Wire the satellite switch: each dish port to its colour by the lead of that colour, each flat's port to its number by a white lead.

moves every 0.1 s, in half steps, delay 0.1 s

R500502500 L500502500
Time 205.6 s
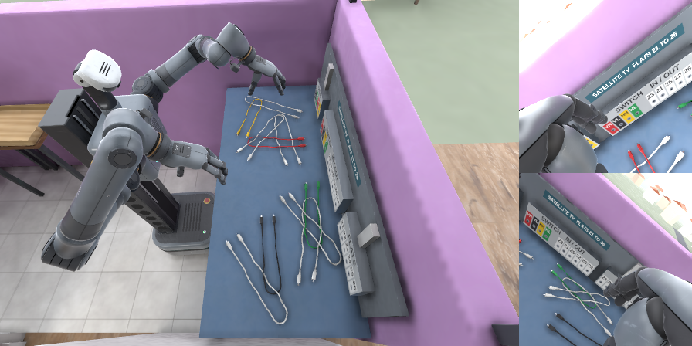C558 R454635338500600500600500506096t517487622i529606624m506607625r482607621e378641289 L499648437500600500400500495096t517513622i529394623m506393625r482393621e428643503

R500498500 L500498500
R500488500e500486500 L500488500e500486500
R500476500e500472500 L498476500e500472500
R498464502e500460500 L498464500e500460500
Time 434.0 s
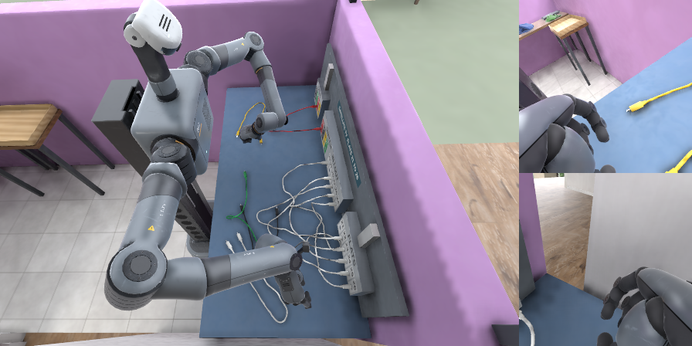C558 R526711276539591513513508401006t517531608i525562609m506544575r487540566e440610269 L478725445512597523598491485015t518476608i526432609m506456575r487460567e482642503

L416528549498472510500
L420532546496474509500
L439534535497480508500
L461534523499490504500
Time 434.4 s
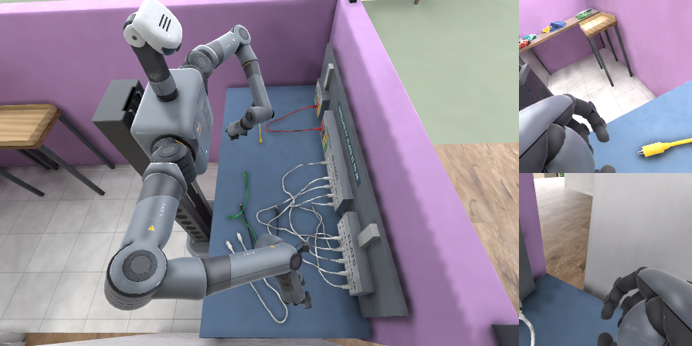C558 R526711276539591513513508401006t517531608i525562609m506544575r487540566e440610269 L459730456501597522600498505015t518476608i526432609m506456575r487460567e467640513

L482522509
L496508501
hold
hold
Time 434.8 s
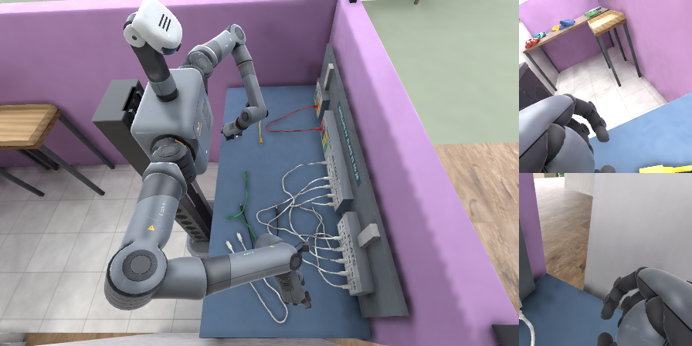C558 R526711276539591513513508401006t517531608i525562609m506544575r487540566e440610269 L454735459498598522600500510015t518476608i526432609m506456575r487460567e464640515

L507508518500498500500
L516516534
L519524538500498500500
L518530534500498500500e497492504
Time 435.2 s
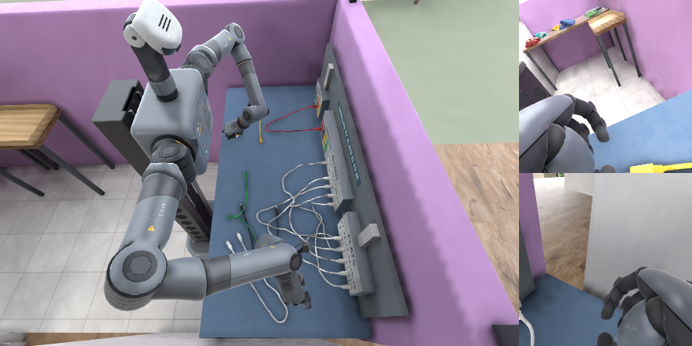C558 R526711276539591513513508401006t517531608i525562609m506544575r487540566e440610269 L456736462498598522599500511015t518476608i526432609m506456575r487460567e462639515

L513536527500498500500
L510540520
L504534511
L501522504
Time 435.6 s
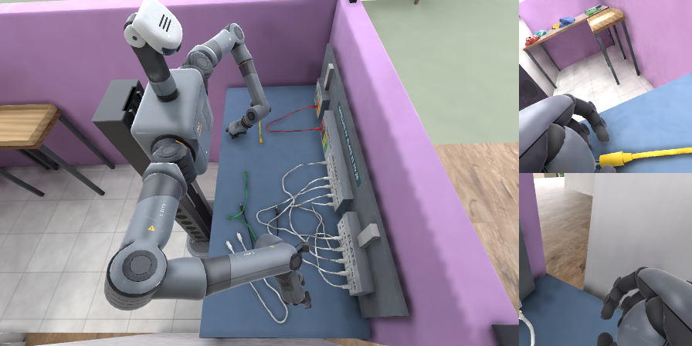C558 R526711276539591513513508401006t517531608i525562609m506544575r487540566e439611269 L459743468497598522599500512015t518476608i526432609m506456575r487460567e462640515

hold
L500504500
hold
hold
Lt500496500i500505500
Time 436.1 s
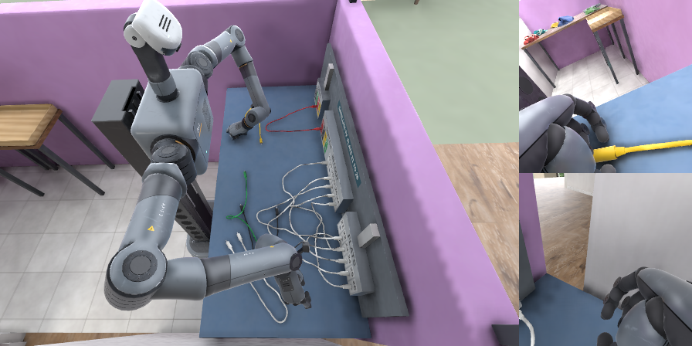C558 R526711276539591513513508401006t517531608i525562609m506544575r487540566e439611269 L459746469498598522599500512015t518475607i526432609m506456575r487460567e463641515

hold
Li500505500
Lt499497500i499505500
Li499505500
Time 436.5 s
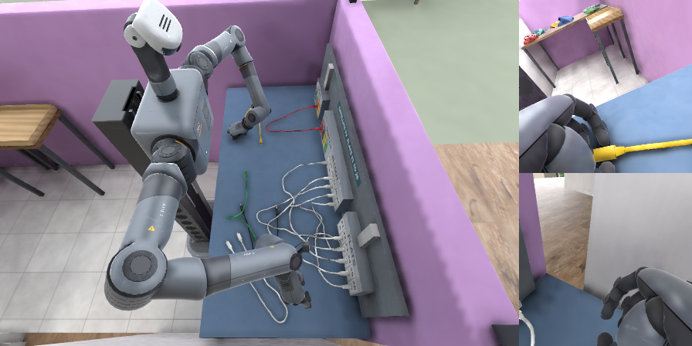C558 R526711276539591513513508401006t517531608i525562609m506544575r487540566e439611269 L459746469498598522599500512009t518472607i525438609m506456575r487460567e463641515

Lt500498501i500505500
Lt500497501i500505500
Li500505500
Lt500499499i500502498m500500499
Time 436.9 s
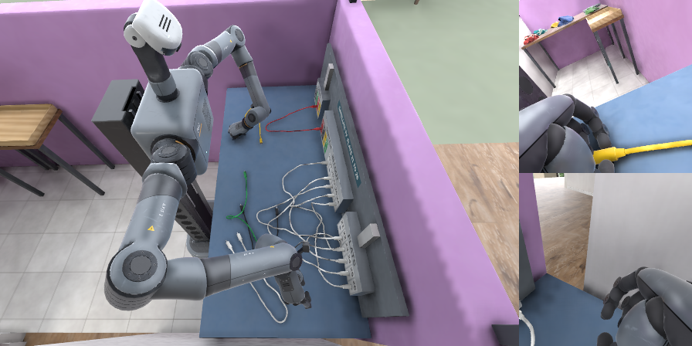C558 R526711276539591513513508401006t517531608i525562609m506544575r487540566e439611269 L459746469498598522599500512003t518470608i525443610m506456575r487460567e463641515

Lt501493497i500507495m500500497r500500498
Lt501488494i499512492r500500497
Lt502486494i499512492m500500497r500500497
L500492500t502489496i499510495m500500497r500500497
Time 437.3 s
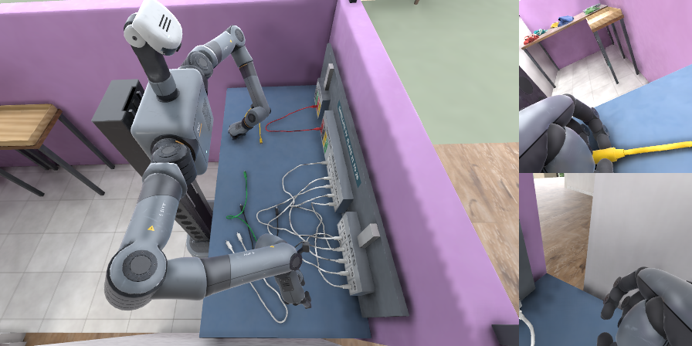C558 R526711276539591513513508401006t517531608i525562609m506544575r487540566e439611269 L459746469498598522599500512001t517468606i525445608m506456572r487460565e463641515

L500474498t502494499i500506498m500500497r500500497
L510458481500488500500m500500497r500500497
L523450453500470500500t502494498m500500497r500500497
L535456429500454500500m500500497r500500497
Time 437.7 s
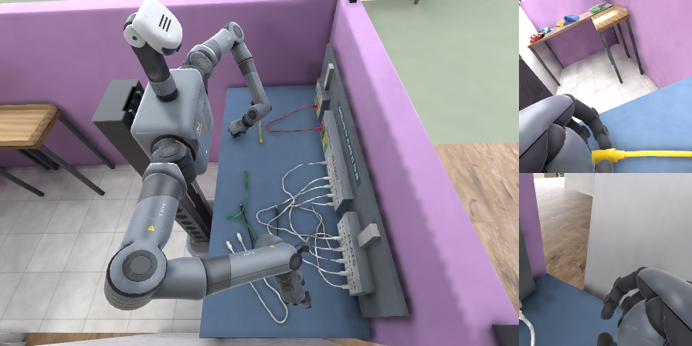C558 R526711276539591512513508401006t517531608i525562609m506544575r487540566e439611269 L460739466496598522598500518002t516469607i525445609m506456569r487460561e462638516

L542472416500442500500t502493497i499507496m500500497
L545488411500438500500t502491496i499508495m500500497r500499498
L545498411500438500500t503489496i499510494
L547504411498438500500t503488495i499511493m500499498r500499499
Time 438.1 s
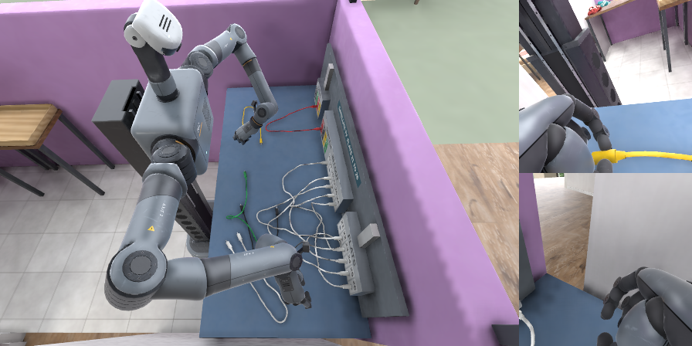C558 R526711276539591513513508401006t517531608i525562609m506544575r487540566e439611269 L469733448488597519582499557001t516468607i525445609m506456565r487459558e465640514

L549508411498440500500t503487494i499512492r500499499
L551512412498442500500t504485493i499514491r500499499e528524479
L553518412500446500500r500499499e531528475
L556522419500454498500
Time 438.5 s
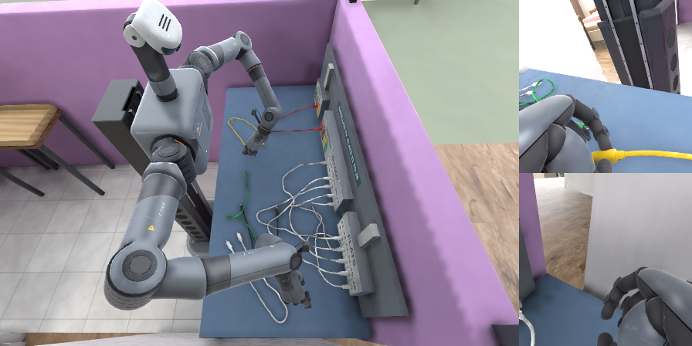C558 R526710276539591512513508401006t517531608i525562609m506544575r487540566e440610269 L479734429480597512550500586001t516468607i525445609m506455563r487458557e470646510

L554528427498466498500
L552534438498480498500
L543540455
L530538471
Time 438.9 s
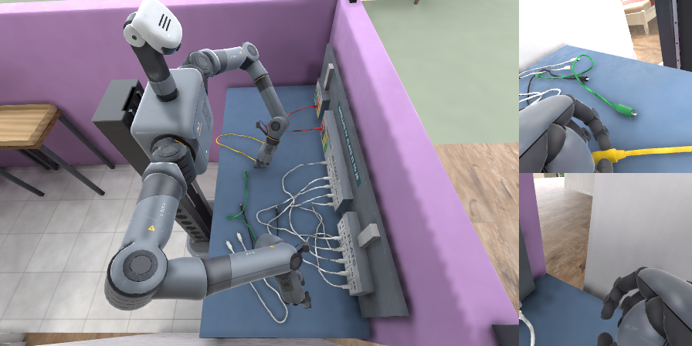C558 R526711276539591512513508401006t517531608i525562609m506544575r487540566e440610269 L490740414478597507531500595001t516468607i525445609m506455563r486457556e477654503

L515530486500498498500
L505520497t503488494i499512492
Lt503492497i500508495
Lt503494497i500506496
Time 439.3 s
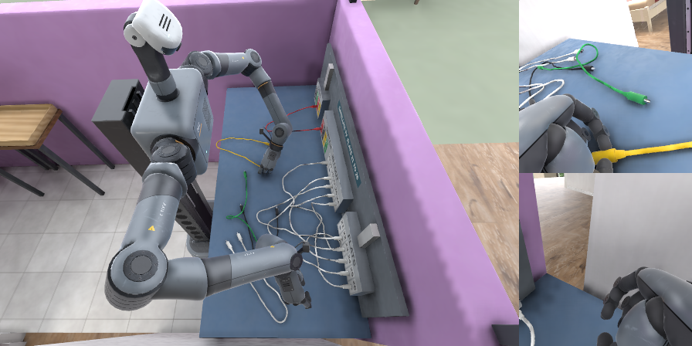C558 R526711276539591513513508401006t517531608i525562609m506544575r487540566e440610269 L494745411479597507530500595001t516468607i525445609m506455563r486457556e480659498

Lt503493497i500508495
Li499507496
Lt501496499i500504498
L500500502t499500500i500500501
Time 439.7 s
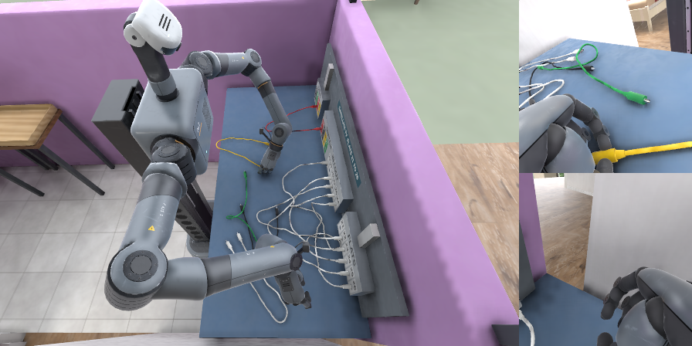C558 R526711276539591513513508401006t517531608i525562609m506544575r487540566e440610269 L494745411479598507530499595001t517468607i525445609m506455563r486457556e480659498

L500498502t500501500i500499500
L500498502t500502500i500498500
L500496500t500502500i500498499
L500496498t500503500i500497500
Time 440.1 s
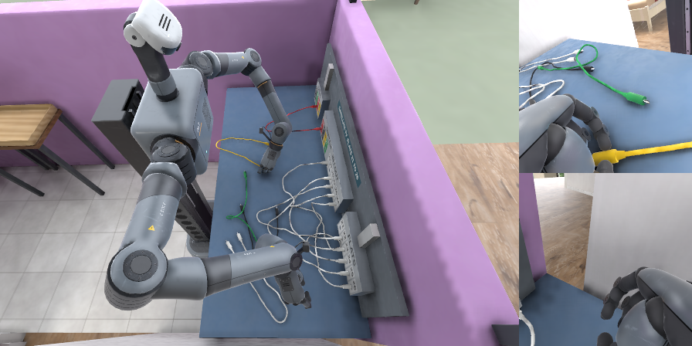C558 R526711276539591513513508401006t517531608i525562609m506544575r487540566e440610269 L493744411479598507530499595004t516470607i525443609m506455563r486457556e480658498

L500484498t500508501i501490500m500501504r500501504
L500462500t501507500i501489500m500500506r500502506
L500448500t501503500m500500506r500502507
L500446500m500500506r500501505
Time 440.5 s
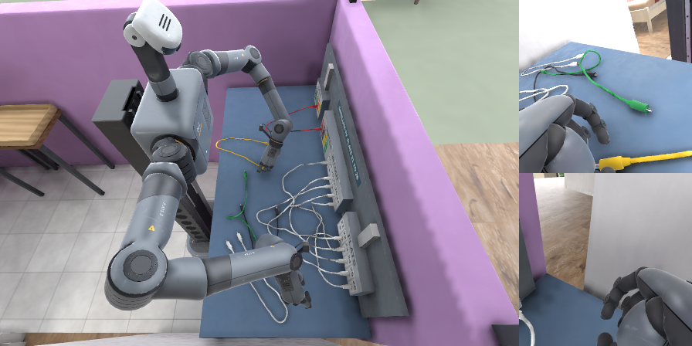C558 R526711276539591513513508401006t517531608i525562609m506544575r487540566e440610269 L494738411479598507530499595017t517477608i526433609m506456568r487459561e480656500

L500460500m500500505r500500504
Lm500501504
Lr500500502
Lm500500501
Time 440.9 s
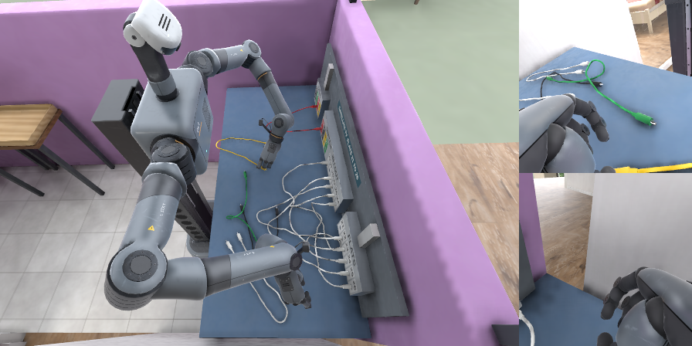C558 R526711276539591513513508401006t517531608i525562609m506544575r487540566e440610269 L494731411479598507530499595016t517477608i526431609m506456574r487460566e480651502

hold
L497498506500508502500t500495500i499505500
L497492514500524502500
L496492522502542502500i499505500
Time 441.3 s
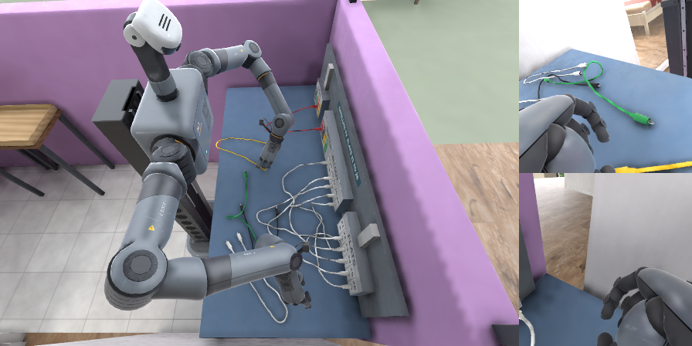C558 R526711276539591513513508401006t517531608i525562609m506544575r487540566e440610269 L493731412479597508535500594013t517474608i526434609m506456575r487460567e480651501

L495494528504558503500t500498500
L494496531504568503500
L494498533506572503500t500498500
L494498533506572501500t501499499i500504498r500500499
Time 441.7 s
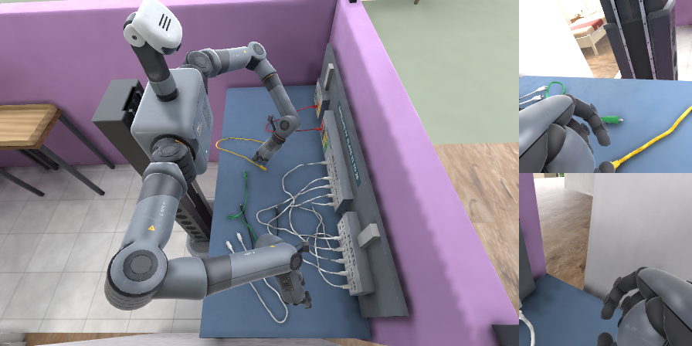C558 R526711276539591512513508401006t517531608i525562609m506544575r487540566e440610269 L492729419483597518571499570008t517471608i525437609m506456575r487460567e486650497

L491498535506572501500t500500499i500501500r500500501
L491500537506572501500t500498499i500503499r500500499
L493502537506572499500t499499501i500498501r500500501
L493502539506574499500r500499500
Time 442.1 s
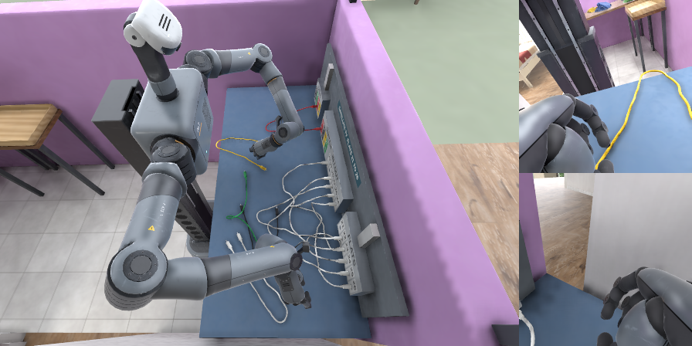C558 R526711276539591512513508401006t517531608i525562609m506544575r487540566e440610269 L491729427495596528597498524005t517469607i525440608m506456575r487460566e492649490

L493502539506572499500r500500501
L493502539507572497500
L493504539505572497500
L493504539505572497500r500500499e515472486
